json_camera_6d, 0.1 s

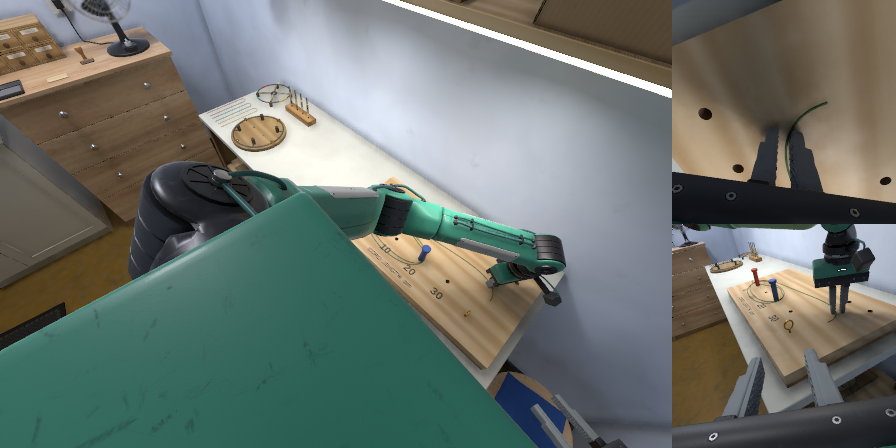R 419 360 514, -30 -59 75, 95 -26 17, 41. L 462 173 767, -2 51 86, -98 17 -12, 12. Base. Camera 780, 0 -57 -82
{"right": {"position": [0.419, 0.360, 0.514], "rotation": [-0.093, -0.761, -0.642, 0.949, -0.262, 0.174], "gripper": 0.041}, "left": {"position": [0.462, 0.173, 0.767], "rotation": [0.211, 0.844, -0.494, -0.977, 0.174, -0.120], "gripper": 0.012}, "base": [0.000, 0.000, 0.000]}

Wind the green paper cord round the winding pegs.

{"right": {"position": [0.419, 0.360, 0.513], "rotation": [-0.094, -0.762, -0.641, 0.949, -0.263, 0.173], "gripper": 0.041}, "left": {"position": [0.463, 0.178, 0.764], "rotation": [0.200, 0.846, -0.494, -0.980, 0.164, -0.115], "gripper": 0.012}, "base": [0.000, 0.000, 0.000]}
